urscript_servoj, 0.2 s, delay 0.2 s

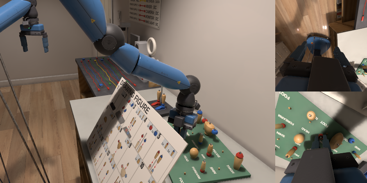R joints 82 27 40 -8 -74 133, 114 -666 820, -14 10 -98, 54 84 0, 14. L joints -25 23 93 0 -115 25, 512 13 1061, 0 0 -100, 0 -100 0, 94. Torso joints 840. Base. Camera -553 -503 1325, 91 0 -41, 1 -100 3
servoj([1.4324, 0.4763, 0.6912, -0.1360, -1.2860, 2.3263]) # right
rq_move(216) # right
servoj([-0.4377, 0.3932, 1.6147, 0.0001, -2.0067, 0.4380]) # left
rq_move(0) # left
set_torso([0.840])
set_base([0.000, 0.000, 0.0000])

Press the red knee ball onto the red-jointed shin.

rq_move(254) # right
set_base([0.000, 0.000, -0.0001])
